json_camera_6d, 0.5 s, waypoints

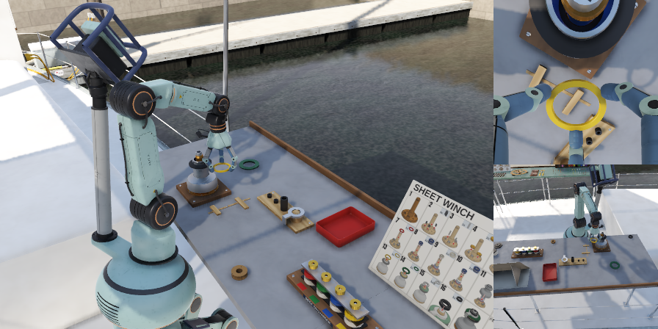R -96 6 1640, 5 88 48, 85 -29 44, 64, tips 0 -39 146, 35 20 146, -35 21 146. Base. Camera 941, -5 -87 -49
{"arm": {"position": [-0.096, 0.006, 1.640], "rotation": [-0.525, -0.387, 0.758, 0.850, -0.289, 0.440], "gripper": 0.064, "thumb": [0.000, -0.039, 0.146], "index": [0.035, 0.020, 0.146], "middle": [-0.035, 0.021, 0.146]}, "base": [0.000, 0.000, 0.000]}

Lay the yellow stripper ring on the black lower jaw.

{"arm": {"position": [-0.152, -0.060, 1.643], "rotation": [-0.519, -0.392, 0.760, 0.854, -0.276, 0.442], "gripper": 0.050, "thumb": [0.000, -0.032, 0.145], "index": [0.024, 0.014, 0.143], "middle": [-0.024, 0.014, 0.144]}, "base": [0.000, 0.000, 0.000]}
